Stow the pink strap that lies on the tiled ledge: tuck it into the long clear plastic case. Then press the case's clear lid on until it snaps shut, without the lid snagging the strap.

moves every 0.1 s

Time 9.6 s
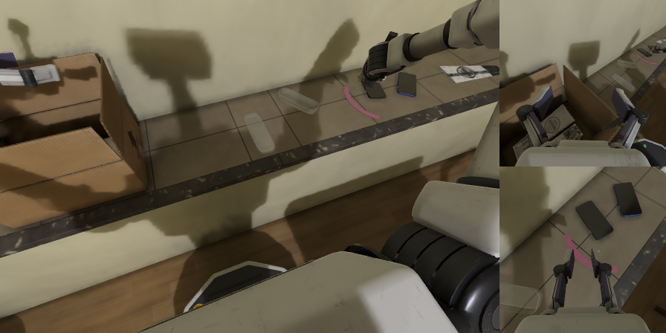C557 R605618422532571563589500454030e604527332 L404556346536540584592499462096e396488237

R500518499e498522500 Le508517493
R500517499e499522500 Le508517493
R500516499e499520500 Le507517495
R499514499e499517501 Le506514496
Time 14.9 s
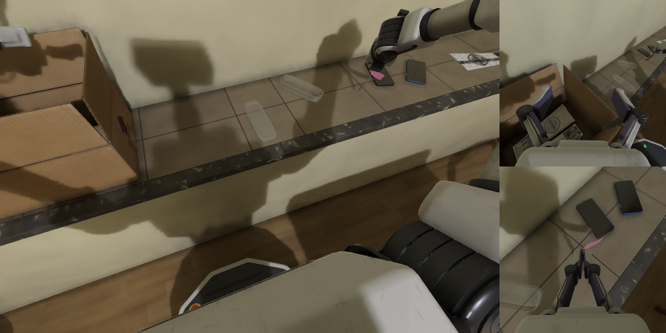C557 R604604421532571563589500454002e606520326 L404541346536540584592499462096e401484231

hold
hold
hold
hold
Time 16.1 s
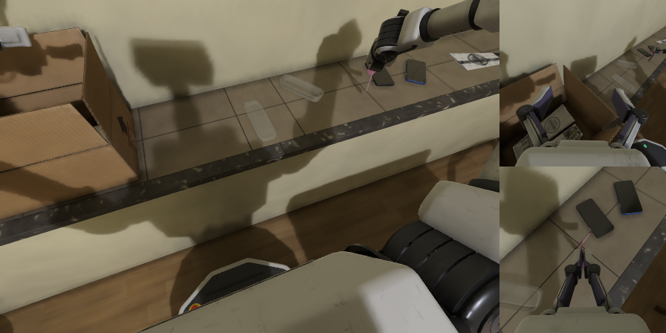C557 R604604421532571563589500454002e606520326 L404541346536540584592499462096e401484231

hold
hold
hold
hold
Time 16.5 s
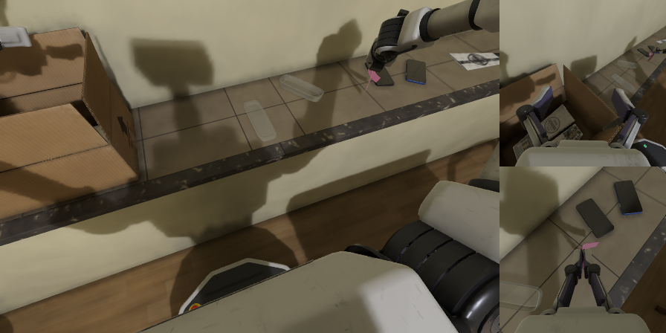C557 R604604421532571563589500454002e606520326 L404541346536540584592499462096e401484231

hold
hold
hold
R491495509503493500500
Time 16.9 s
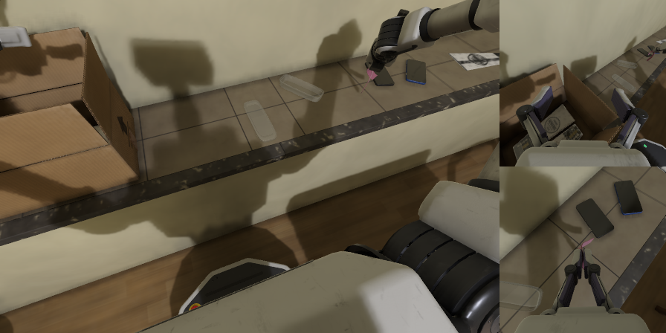C557 R604604421532571563589500454002e606520326 L404541346536540584592499462096e401484231

R480491519505485500500
R465487528507475500500
R454485532509469501500
R447486528508464501500
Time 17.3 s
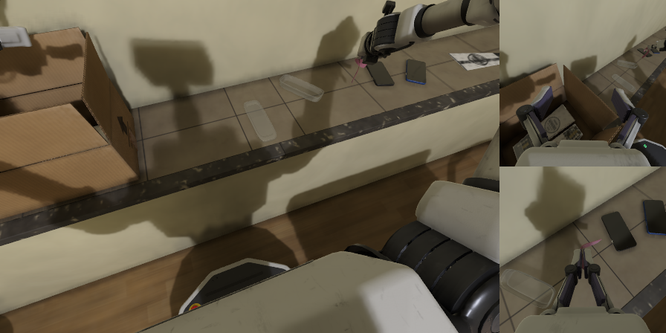C557 R592600432513566574598502481002e602519328 L404541346536540585592499462096e401484231

R444487521506462500500
R444490511504460499500
R445494502502461498500
R448498492499461497500
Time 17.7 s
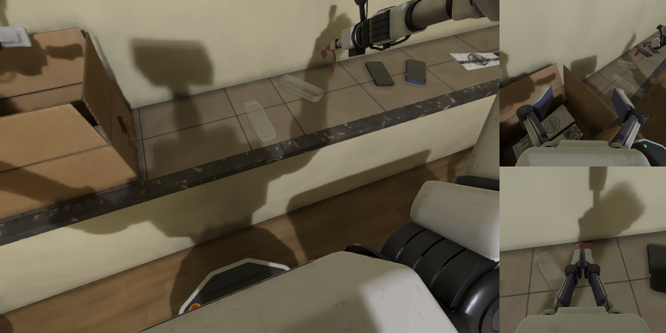C557 R570598437475562574595500531002e596520332 L404541346536540585592499462096e401484231

R451500485497462497500
R459504479495464496500
R467506477495469496500
R477506479495476497500
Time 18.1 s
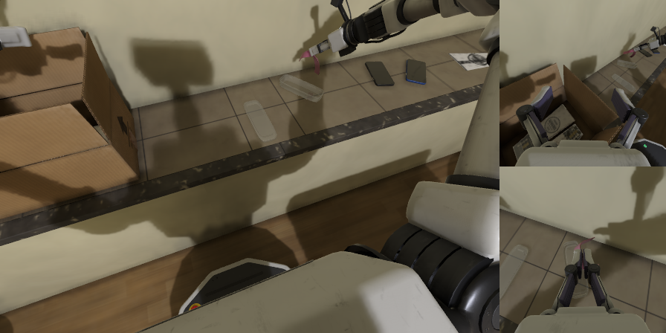C557 R554599431449568553571498571002e591521335 L404541346536540585592499462096e401484231

R486504484496484498500
R493501491498491499500
hold
hold
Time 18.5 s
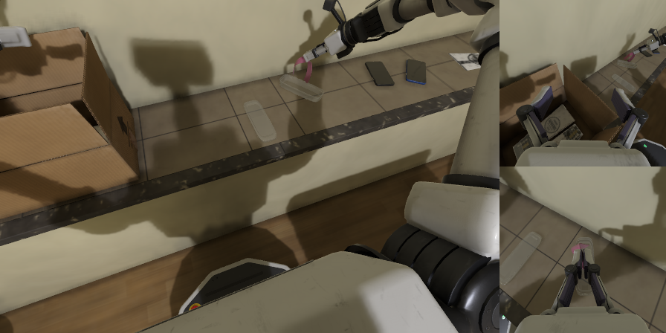C557 R550600427443570542560500580002e589522336 L404541346536540585592499462096e401484231

hold
hold
hold
hold
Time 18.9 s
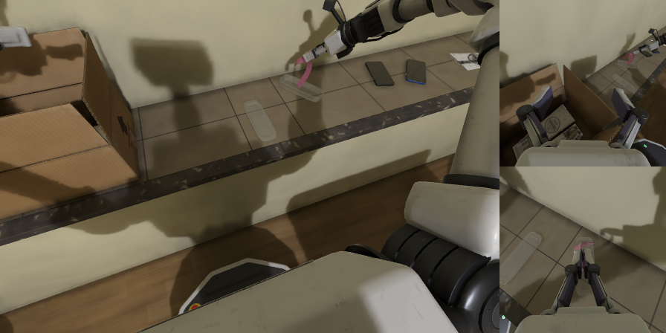C557 R550600427443570542560500580002e589522336 L404541346536540585592499462096e401484231

hold
hold
hold
hold
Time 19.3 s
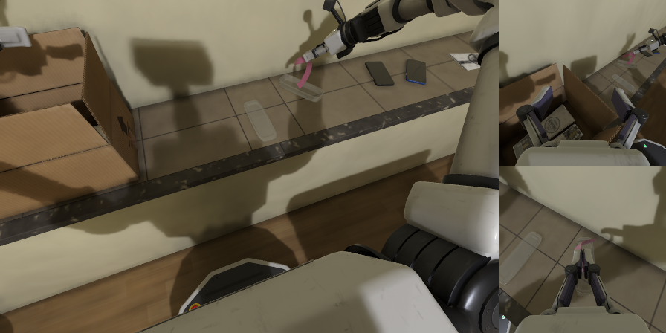C557 R550600427443570542560500580002e589522336 L404541346536540585592499462096e401484231

hold
hold
hold
hold
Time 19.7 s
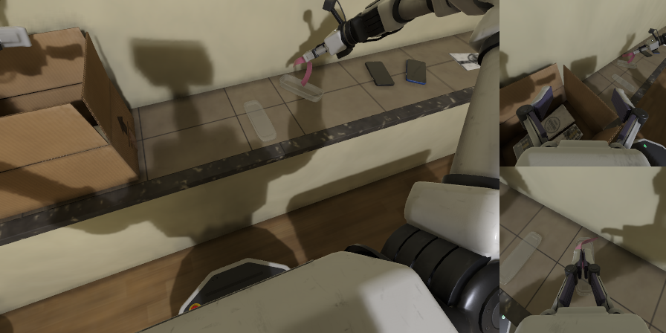C557 R550600427443570542560500580002e589522336 L404541346536540585592499462096e401484231

hold
hold
hold
hold
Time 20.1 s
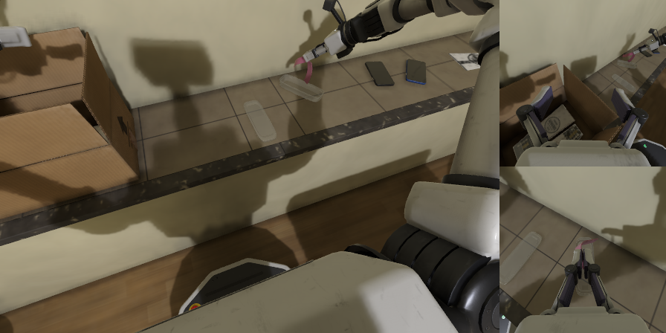C557 R550600427443570542560500580002e589522336 L404541346536540585592499462096e401484231

hold
hold
hold
hold
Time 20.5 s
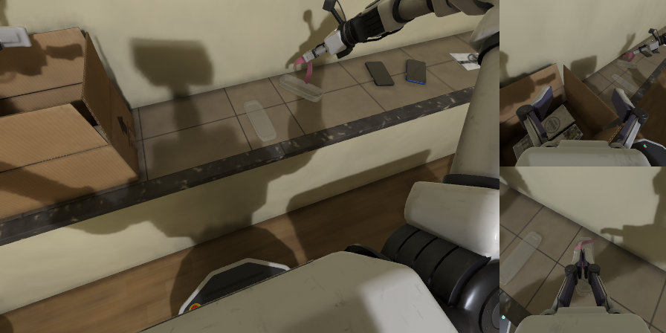C557 R550600427443570542560500580002e589522336 L404541346536540585592499462096e401484231

hold
hold
hold
hold
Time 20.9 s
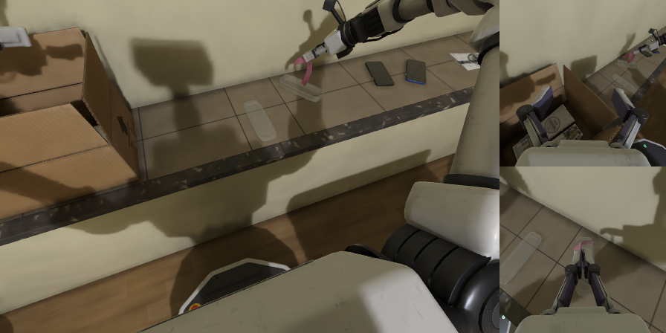C557 R550600427443570542560500580002e589522336 L404541346536540585592499462096e401484231

hold
hold
hold
hold
